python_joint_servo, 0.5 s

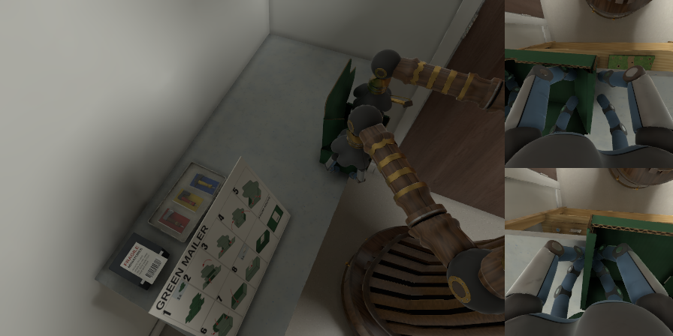R joints -7 3 -6 83 -4 -85 -53, 557 -156 20, 3 -6 -100, 40 91 -4, 8, tips 0 -16 174, 13 4 173, 2 12 172, -12 -6 172. L joints -69 -8 41 96 10 -83 0, 480 50 43, 6 -14 -99, -88 46 -12, 62, tips 0 36 179, 43 -1 179, 0 -45 179, -38 0 179. Torso joints 654. Base. Camera 274 614 972, 40 -31 -86, -70 -71 -7
right.servo_j([-0.116, 0.058, -0.107, 1.454, -0.061, -1.491, -0.930])
right.gripper.move(0.008)
right.move_thumb(0.000, -0.016, 0.174)
right.move_index(0.013, 0.004, 0.173)
right.move_middle(0.002, 0.012, 0.172)
right.move_ring(-0.012, -0.006, 0.172)
left.servo_j([-1.199, -0.132, 0.720, 1.669, 0.183, -1.453, -0.006])
left.gripper.move(0.062)
left.move_thumb(0.000, 0.036, 0.179)
left.move_index(0.043, -0.001, 0.179)
left.move_middle(0.000, -0.045, 0.179)
left.move_ring(-0.038, 0.000, 0.179)
torso.move(0.654)
base.move(0.000, 0.000, 0.000)

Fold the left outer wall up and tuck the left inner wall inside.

right.servo_j([-0.117, 0.058, -0.108, 1.434, -0.067, -1.474, -0.924])
right.gripper.move(0.000)
right.move_thumb(0.000, 0.001, 0.163)
right.move_index(-0.012, 0.000, 0.155)
right.move_middle(0.000, -0.010, 0.156)
right.move_ring(0.010, 0.000, 0.156)
left.servo_j([-1.206, -0.039, 0.738, 1.587, 0.018, -1.564, -0.015])
left.gripper.move(0.058)
left.move_thumb(0.000, 0.028, 0.179)
left.move_index(0.048, 0.000, 0.179)
left.move_middle(0.000, -0.049, 0.179)
left.move_ring(-0.029, 0.000, 0.179)
torso.move(0.653)
base.move(0.000, 0.000, 0.001)
